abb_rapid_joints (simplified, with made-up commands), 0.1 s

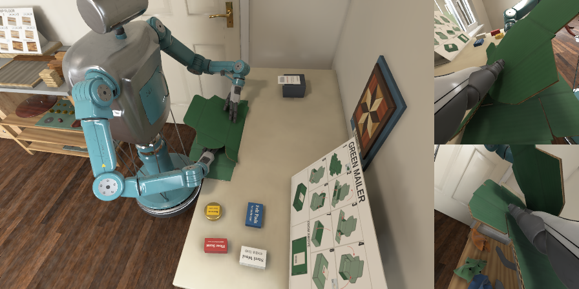R joints 23 45 -40 96 98 -49 -67, 401 -149 695, -3 34 -94, 27 91 32, 31, tips 56 104 75, 27 144 96, 4 156 98. L joints 35 28 -22 90 78 -91 -37, 432 158 767, -39 -15 -91, -32 95 -2, 31, tips 55 -104 74, 25 -145 95, 3 -155 100. Torso joints 240. Base. Camera 665 -751 1561, -22 63 -74, 97 23 -10
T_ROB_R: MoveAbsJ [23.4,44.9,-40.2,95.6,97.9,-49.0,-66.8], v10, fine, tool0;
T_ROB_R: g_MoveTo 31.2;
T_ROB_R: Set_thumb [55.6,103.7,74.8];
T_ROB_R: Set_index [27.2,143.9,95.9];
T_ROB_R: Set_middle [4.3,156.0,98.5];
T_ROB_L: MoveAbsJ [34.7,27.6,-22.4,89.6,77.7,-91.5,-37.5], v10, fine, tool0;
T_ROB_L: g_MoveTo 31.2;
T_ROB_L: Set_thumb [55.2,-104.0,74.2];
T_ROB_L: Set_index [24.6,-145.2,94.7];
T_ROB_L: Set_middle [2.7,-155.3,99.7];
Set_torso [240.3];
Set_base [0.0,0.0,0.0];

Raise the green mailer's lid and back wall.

T_ROB_R: MoveAbsJ [24.3,44.8,-41.6,95.1,95.8,-49.6,-64.9], v80, fine, tool0;
T_ROB_R: g_MoveTo 16.2;
T_ROB_R: Set_thumb [55.3,103.8,74.8];
T_ROB_R: Set_index [26.9,142.0,97.9];
T_ROB_R: Set_middle [4.3,140.5,114.0];
T_ROB_L: MoveAbsJ [35.8,28.2,-26.5,93.7,71.7,-92.6,-34.5], v200, fine, tool0;
T_ROB_L: g_MoveTo 15.7;
T_ROB_L: Set_thumb [55.2,-104.0,74.3];
T_ROB_L: Set_index [25.6,-139.6,101.2];
T_ROB_L: Set_middle [1.7,-144.3,110.7];
Set_torso [239.4];
Set_base [-0.1,-0.1,0.0];
